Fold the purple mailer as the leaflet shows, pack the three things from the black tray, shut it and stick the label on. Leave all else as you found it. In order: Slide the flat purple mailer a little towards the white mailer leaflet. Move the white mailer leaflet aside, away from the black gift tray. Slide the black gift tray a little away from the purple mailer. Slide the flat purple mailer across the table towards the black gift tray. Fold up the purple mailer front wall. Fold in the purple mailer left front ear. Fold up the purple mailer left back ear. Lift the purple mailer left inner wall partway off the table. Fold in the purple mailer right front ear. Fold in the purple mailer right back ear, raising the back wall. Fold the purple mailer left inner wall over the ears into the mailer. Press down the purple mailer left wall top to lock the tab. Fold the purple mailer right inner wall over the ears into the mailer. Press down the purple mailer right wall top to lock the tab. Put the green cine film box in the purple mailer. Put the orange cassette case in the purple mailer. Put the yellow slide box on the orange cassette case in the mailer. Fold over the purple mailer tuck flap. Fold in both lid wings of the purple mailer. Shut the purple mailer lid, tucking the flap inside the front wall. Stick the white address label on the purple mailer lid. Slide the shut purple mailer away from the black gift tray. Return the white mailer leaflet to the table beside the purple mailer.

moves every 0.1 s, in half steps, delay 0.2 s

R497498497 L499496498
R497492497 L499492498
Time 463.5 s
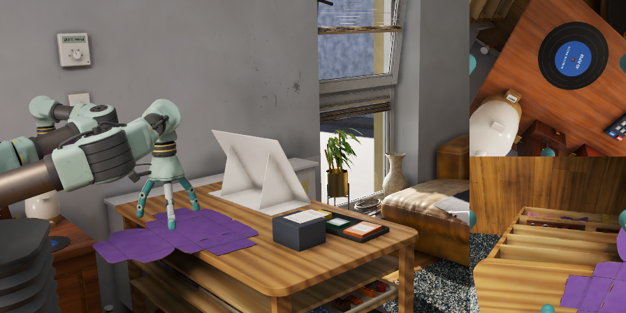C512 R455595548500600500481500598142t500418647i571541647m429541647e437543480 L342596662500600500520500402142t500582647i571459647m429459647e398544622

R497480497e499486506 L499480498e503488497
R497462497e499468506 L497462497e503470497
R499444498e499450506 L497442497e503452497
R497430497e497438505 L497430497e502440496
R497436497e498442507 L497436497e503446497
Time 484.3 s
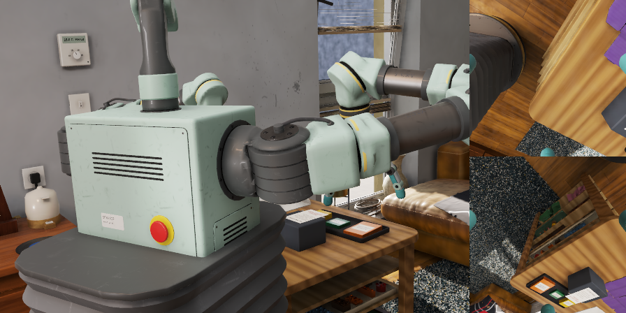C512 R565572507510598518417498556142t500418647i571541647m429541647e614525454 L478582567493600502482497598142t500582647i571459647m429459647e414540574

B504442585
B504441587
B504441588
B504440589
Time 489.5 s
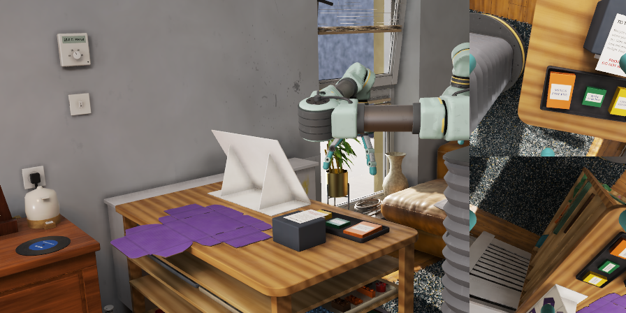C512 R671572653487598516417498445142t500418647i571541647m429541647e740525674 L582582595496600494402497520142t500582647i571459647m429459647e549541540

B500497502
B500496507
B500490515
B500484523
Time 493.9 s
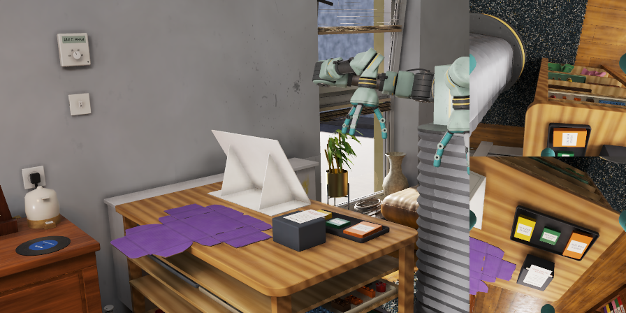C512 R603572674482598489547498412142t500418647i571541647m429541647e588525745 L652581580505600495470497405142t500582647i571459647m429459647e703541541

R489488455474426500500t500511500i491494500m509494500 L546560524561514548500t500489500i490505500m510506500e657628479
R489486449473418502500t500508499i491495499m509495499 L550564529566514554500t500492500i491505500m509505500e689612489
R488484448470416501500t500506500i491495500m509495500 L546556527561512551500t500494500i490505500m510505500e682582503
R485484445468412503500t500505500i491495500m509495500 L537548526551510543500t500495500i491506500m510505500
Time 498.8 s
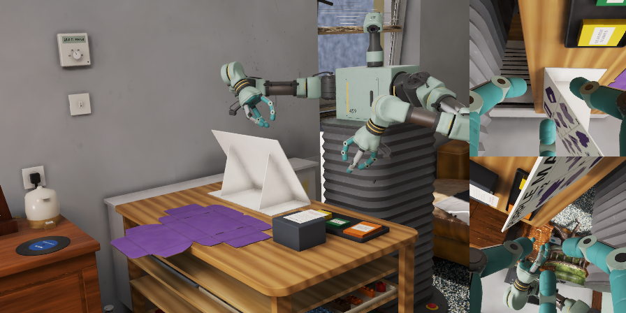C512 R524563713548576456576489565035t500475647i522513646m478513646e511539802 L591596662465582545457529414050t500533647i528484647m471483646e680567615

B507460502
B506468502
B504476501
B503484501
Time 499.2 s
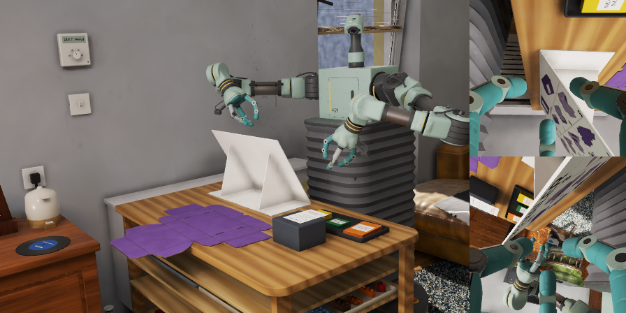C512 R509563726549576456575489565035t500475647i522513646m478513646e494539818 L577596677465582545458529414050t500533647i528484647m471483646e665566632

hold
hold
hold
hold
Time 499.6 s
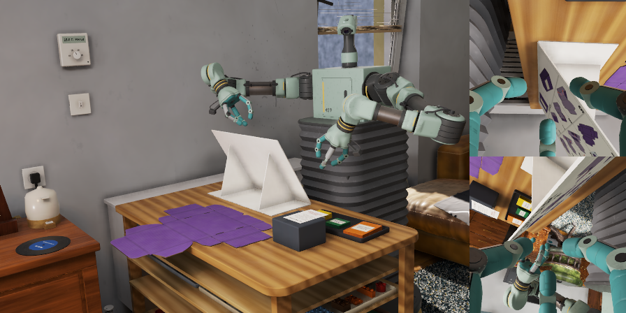C512 R506563729549576456575489565035t500475647i522513646m478513646e491539821 L574596679465582545458529414050t500533647i528484647m471483646e662566635

hold
hold
R486532486 L471536496493500495500
R479562471 L444572486487500490500
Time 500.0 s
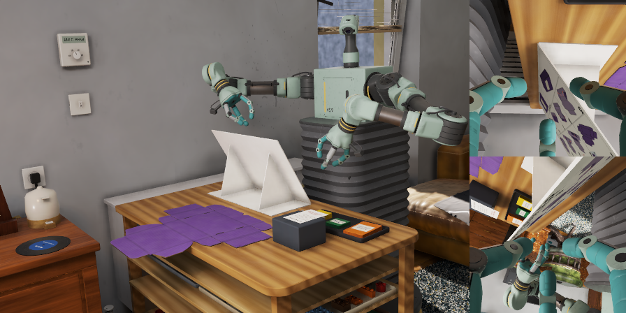C512 R507563728549576457575489565035t500475647i522513646m478513646e491539820 L575596679464582545458529414050t500533647i528484647m471483646e662567635

R483582473 L422602479482500484500
R494580487 L416610476479500484500
R505564503 L414612478478500482500
R512548511 L418612480476500484500
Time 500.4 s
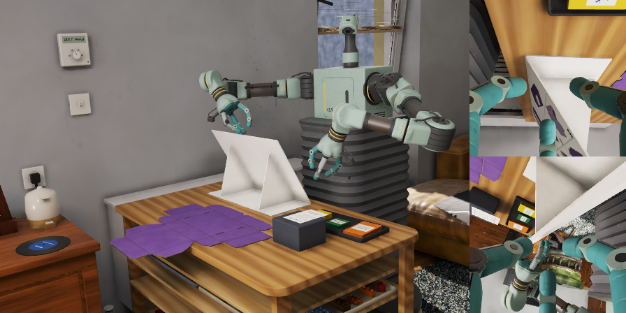C512 R504572724549576457575489565035t500475647i522513646m478513646e491542818 L566607676469586540459526412050t500533647i528484647m471483646e653571635

R510528510 L432612484480500485500
R507516505t500505500i497498501m503498501 L452608486484500490500
L477594485
R502504499t500506500i496498500m504498500 L500574482
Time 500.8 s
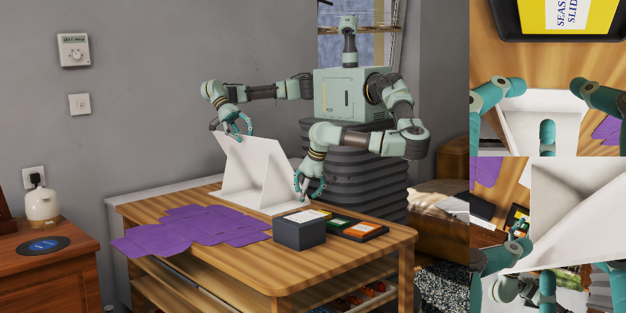C512 R505579725549576456575489565033t500476647i521513646m479513646e491547819 L553627672478593529461519410050t500533647i528484647m471483646e634578638

R502502499t500504500i495497500m505497500 L518546475
Rt500507497i491494496m509495496 L527524467
Rt500516493i480487489m520488489 L533508462
R499502498t500518491i477486486m522487486 L538508458i503501500
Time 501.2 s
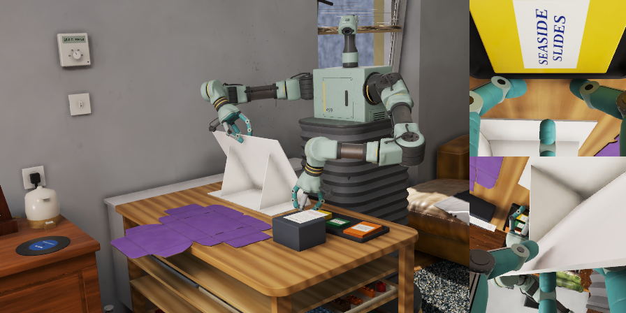C512 R505579725549576456575489565020t500483646i516510647m485509646e491548819 L553636669479594527461517410049t500533647i526482647m471483646e635581640

Rt500521487i476485481m523486482 L537508457i504502500
Ri481486484 L532502463i505502500
R502500499t500521487i480486483m521489484 L517480483t500501499i506503500
R502500499i480486483 L501452502i507503501
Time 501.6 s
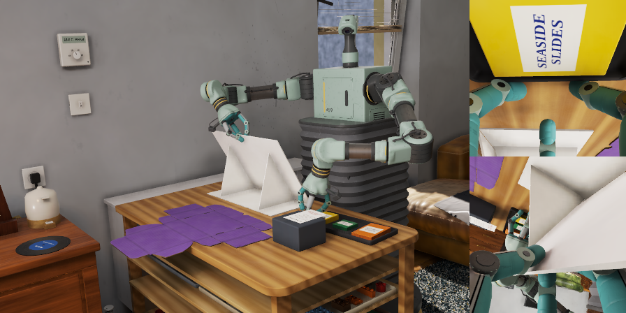C512 R505580725549576457575489565000t500489644i504506641m494503640e491548819 L558636663479594527461517409048t500532647i525482646m471483646e640580638

Rt500522486i480485482m522488483 L496412508t500501500i506502501
Rt500522486i479485481m522488482 L500384503i500499500
R504496505t500523485i478484480m523487481 L509368495
R512490508 L512370490t500499500i497499500
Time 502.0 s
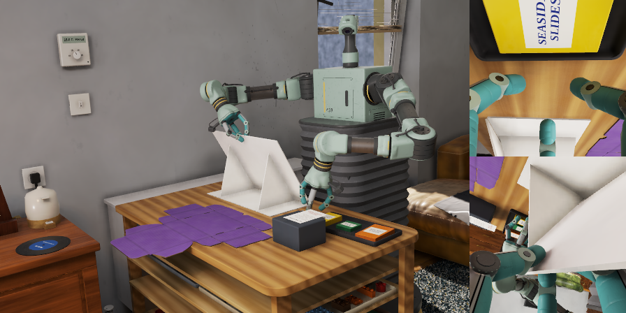C512 R505580725549576457575489565000t500489644i504506641m494503641e491548818 L559625662479594527461517409052t500534647i531485647m471483646e641574636

R527474520t500524484i478484479m524487480 L511402491
R545458533 L506444495
R560450544
R568452550
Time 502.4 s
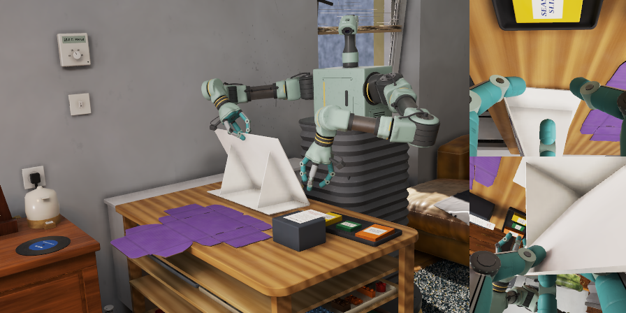C512 R508576727549576457575489565000t500490644i504505641m495503641e491546821 L560608660479594527461517409050t500533647i529484647m471483646e641565633

R573458554
R572462552t500522485
R554474541
R533486524
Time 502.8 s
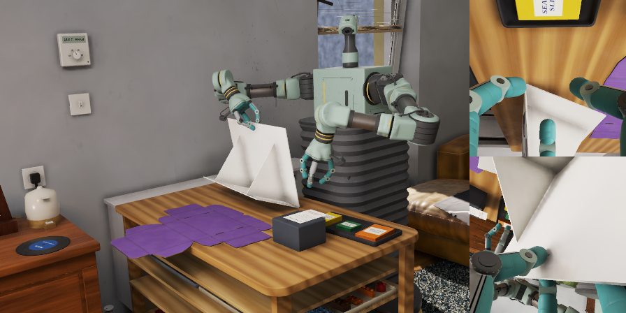C512 R518570734548576456575489565000t500491643i504505641m495503641e492544827 L560607660479594527461517409050t500533647i529484647m471483646e641565633

hold
hold
R501500502
hold
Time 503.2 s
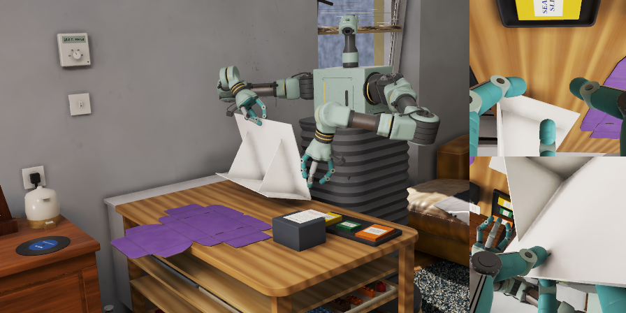C512 R523567738549576456575489565000t500491643i504505641m495503641e493543831 L560607660479594527461517409050t500533647i529484647m471483646e641565633

hold
L504500502
hold
R498494501500502500500
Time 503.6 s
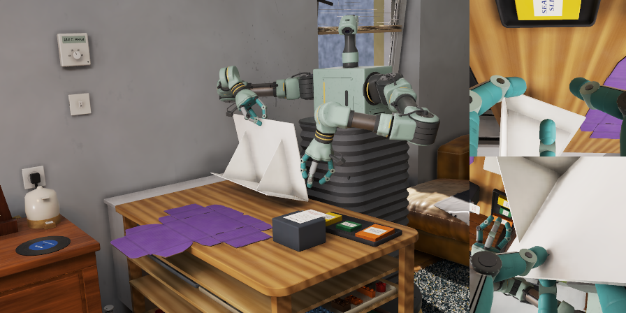C512 R523567738549576457575489565000t500491643i504505641m495503641e493543831 L560607660479594527461517409050t500533647i529484647m471483646e641565633

R493482501500504500500
R476476499500512500500
R455480499500522500500
R432490496500530500500
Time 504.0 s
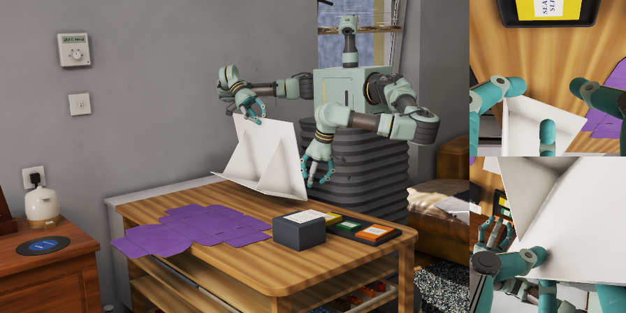C512 R522565738548576456576489564000t500491643i504505641m495503641e493542831 L560607660479594527461517409050t500533647i529484647m471483646e641565633

R414496496498538501500
R401500494498542501500
R393502493498548501500
R386502491500550500500
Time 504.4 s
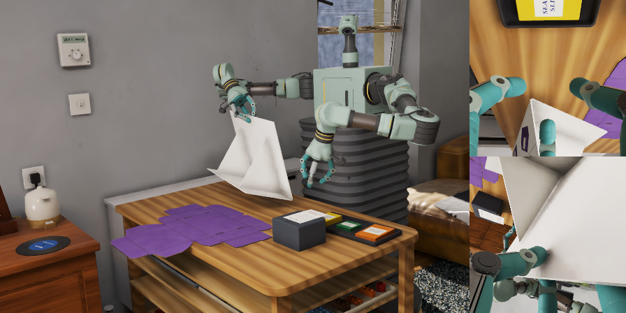C512 R509564736539576447587489548000t500491643i504505641m495503641e494542834 L560607660479594527461517409050t500533647i529484647m471483646e641565633

R380500490500552500500
R379500489501550502500
R379500489501550502500
R379500489500550503500
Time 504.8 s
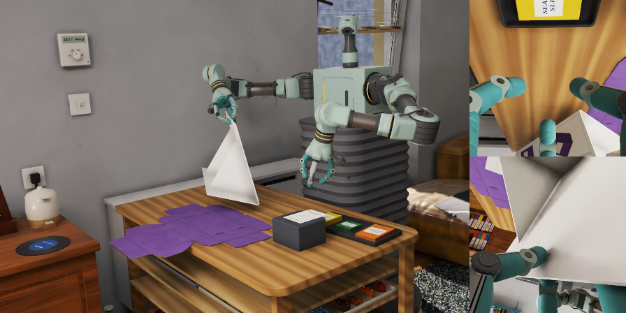C512 R492564735525576439596489525000t500491643i504505641m495503641e494542836 L560607660479594527461517409050t500533647i529484647m471483646e641565633

R376500488498552501500
R376498488498552501500
R373498488500552500500
R373500488501552502500
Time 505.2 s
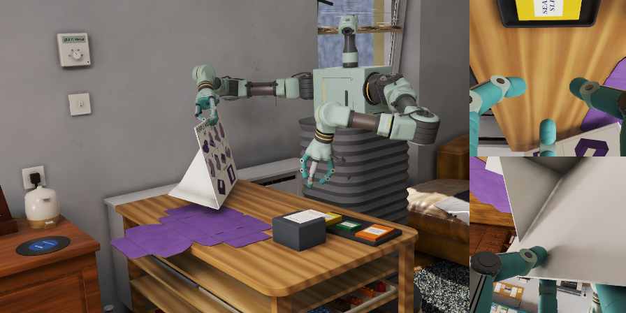C512 R468564732504576435599489494000t500491643i504505641m495503641e493541832 L560607660479594527461517409050t500533647i529484647m471483646e641565633

R370500488501552502500
R373500488500550503500
R379498489498548501500
R389498491498544501500
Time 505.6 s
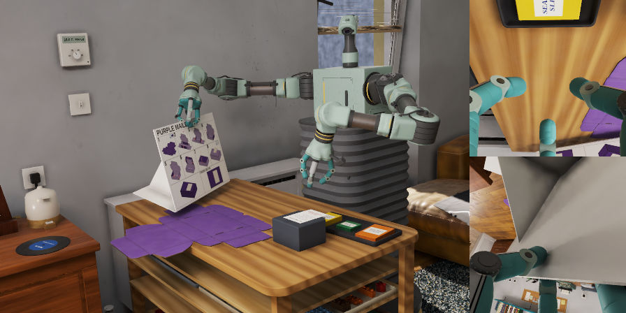C512 R449564730488576436595489469000t500491643i504505641m495503641e492540827 L560607660479594527461517409050t500533647i529484647m471483646e641565633

R397498492500540500500
R418506495501532502500
R445516496501522502500
R464530509
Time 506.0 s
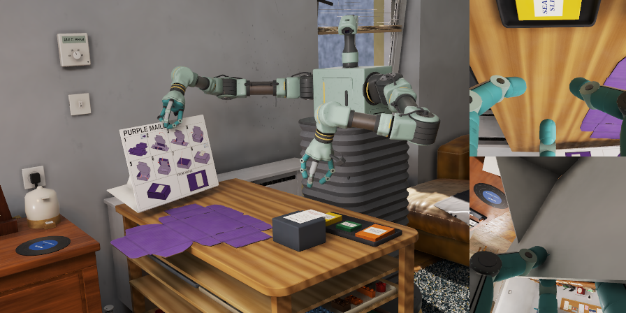C512 R428564729472576441583489446000t500491643i504505641m495503641e491538815 L560607660479594527461517409050t500533647i529484647m471483646e641565633

R465542527
R456546547
R448546559
R443542566
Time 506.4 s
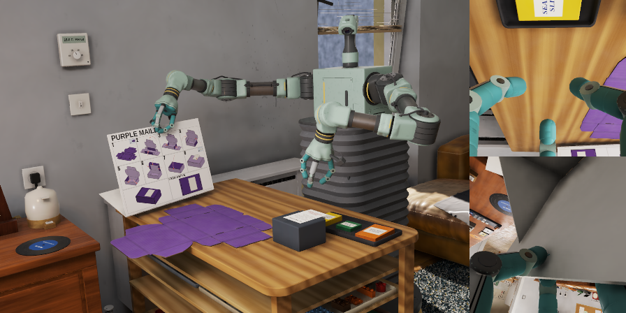C512 R422569730469576443581489442000t500491643i504505641m495503641e490539812 L560607660479594527461517409050t500533647i529484647m471483646e641565633

R441540567m524486479
R449540561
R458536550
R474530534t500512493i488491491m513493491
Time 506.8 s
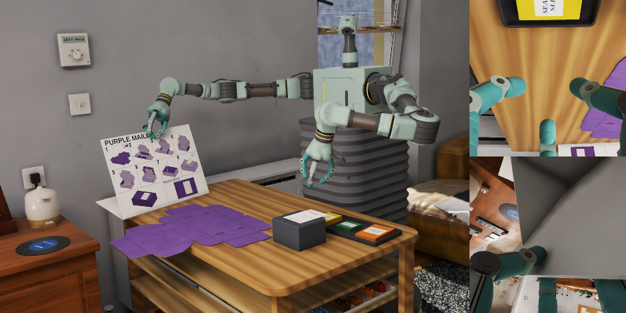C512 R412575741469575442581489442000t500490644i504505641m494503641e490542812 L560607660479594527461517409050t500533647i529484647m471483646e641565633

Rt500501500i501500500m501500500
Rt500499499i502501500m499501500
Rt500499499i503501500m498502500
Rt500498499i503501500m498503500
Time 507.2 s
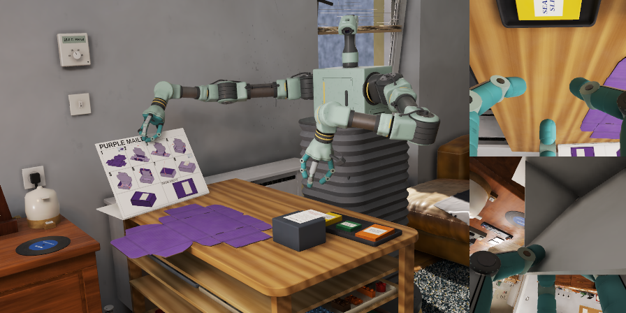C512 R406579747469575442581489442002t500488645i505506642m493502642e490542808 L560607660479594527461517409050t500533647i529484647m471483646e641565633

R506502498t500495501i506502502m495504502
Rt500493501i510503503m493505503
Rt500492502i509503504m492505504
Rt500493502i507502503m494504503
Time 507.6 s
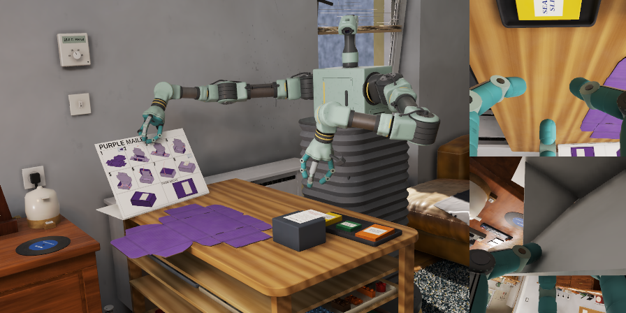C512 R406580746469576443581489442014t500482645i511508643m488506643e490543807 L560607660479594527461517409050t500533647i529484647m471483646e641565633

Rt500496501m496503502
Rt500500501i503501501m497502501
Rt500502500
L482492491495500504500t500509500i507495500m493496500
L450478474487502513500t500517500i515491500m485492500
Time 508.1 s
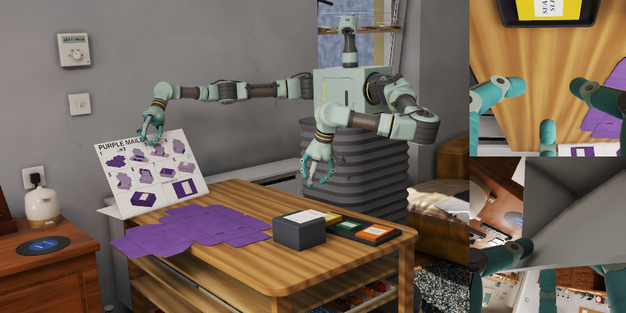C512 R407579746469576443581489442028t500476647i518511646m482510646e490543807 L560607660479594527461517409050t500533647i529484647m471483646e641565633

L417462457479506522500t500524500i521488500m479488500
R505502503 L398454449473506527500t500526500i523486500m477486500
R506496508t500499500i502501500m498501500 L393452446472506529500t500526500i524486500m476486500
R510486515 L393452446470506530500t500524500i523487500m478487500
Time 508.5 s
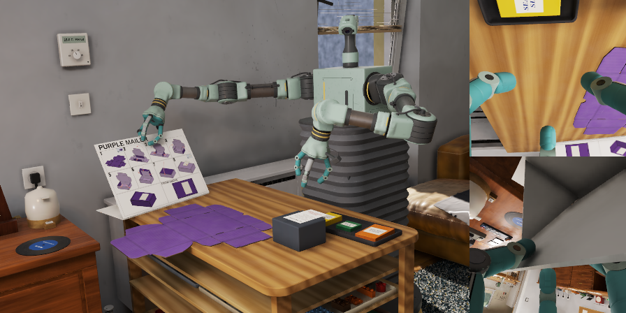C512 R407579746469576443581489442028t500477647i519511646m481511646e490543807 L552603656472594521459508409088t500553647i545474647m455474647e635563633

R517466527 L396452446470508530500i515491499m485491499
R526442538t500499500 L397452445471508531500
R536422530500498503500t500492500i507504500m493504500 L398456446471508531500t500503499
R542408507502494509500t500482499i514508500m486508500 L397460448471506531500i501500500m499500500
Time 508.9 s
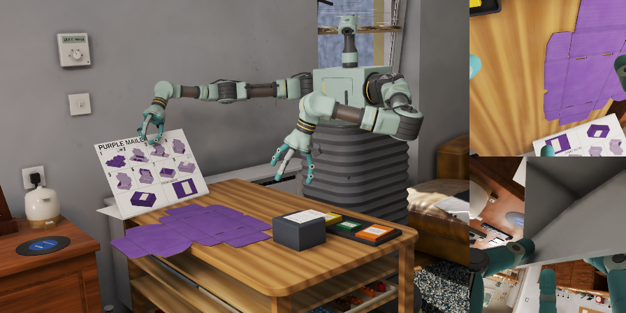C512 R407576749469576443581489442031t500476647i520512646m480512646e490541813 L533595646458590507456487411142t500581647i570459647m430459647e625560634

R547406469504488517500t500475499i520512500m480512500 L397468448470506530500t500501500
R549414428508480525500t500474499i523513500m477513500 L397474448470506530500
R551428395509474529500t500475500i524514500m476514500 L397484448470506530500t500499500
R553444376510472534500t500475500i525514500m475514500 L397494451473506530500
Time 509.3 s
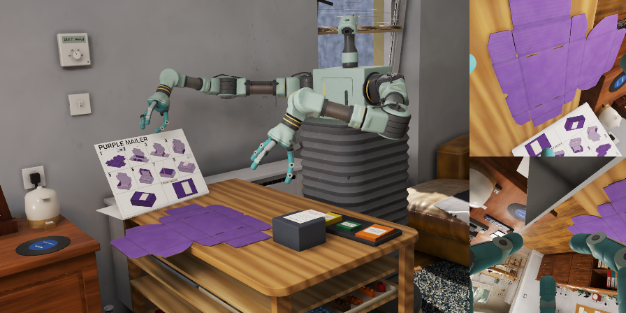C512 R413562749466575443583495445069t500455646i536521647m464521647e491536820 L516589637444582496456466417142t500583646i571459647m429459646e616559637

R555468369509472536500t500482501i521512500m479512500 L398502452473506530500
R556496368511470538500t500489500 L396506453471506531500
R556528370511468538500t500492499 L398506455470506530500
R554554374511468538500t500495499i502501499 L398510455470506530500
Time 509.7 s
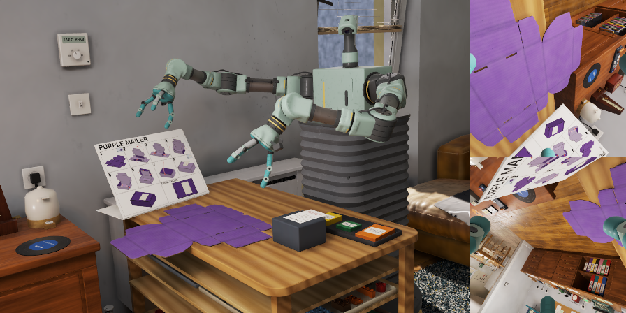C512 R421553729462571441590514458132t500427647i564537647m436537647e491533812 L498587629431571487460447425142t500582646i571459647m429459647e606563641

R548572380509468539500t500498500 L401512455472506529500
R544584383510468541500 L407512457473506527500
R532590388510466541500e507546424 L429512468478504523500
R522594391512466542500 L458508480
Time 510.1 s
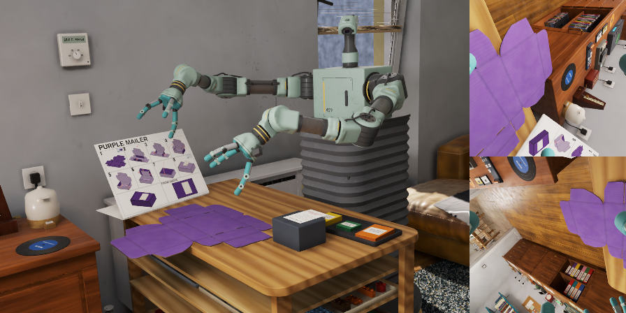C512 R428560711458567439591533474141t500421646i567539647m432539647e491537805 L482587622421558480466432435142t500582646i571459647m429459647e598566647

R510598396512466542500
R502602399512468542500
R499586420508474535500
R500556450505484522500
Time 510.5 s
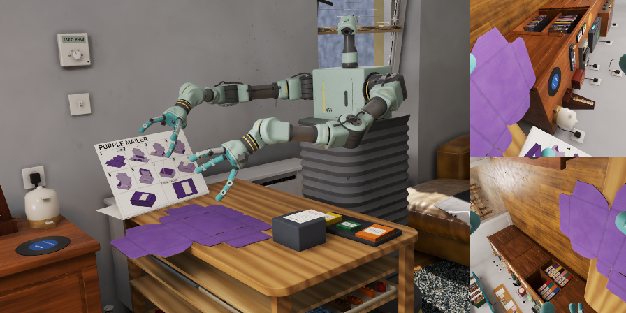C512 R431576691455561435582557496140t500422647i568539646m432539647e493548789 L472588617415548477472423443142t500582646i571459647m429459647e590567653

hold
hold
R504502505
hold
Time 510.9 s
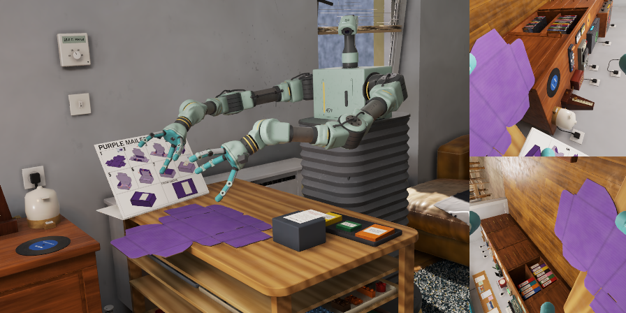C512 R430585682454557432575566505140t500422647i568539646m432539647e495552783 L472588617415547477473423443142t500582646i571459647m429459647e590567653

hold
hold
R504500502 L505500503
R507498502
hold
